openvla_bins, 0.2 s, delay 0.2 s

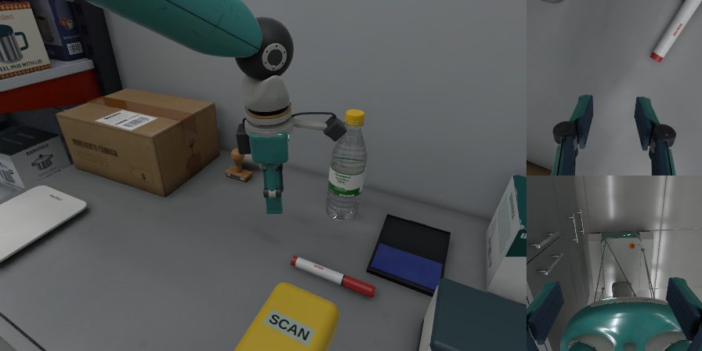R -112 242 -78, 2 85 53, -50 47 -73, 96. L 19 32 534, 8 79 61, -8 61 -79, 42. Camera 417, -2 -85 -53

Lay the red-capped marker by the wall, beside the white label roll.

128 128 128 128 128 128 255 140 141 114 128 150 148 112
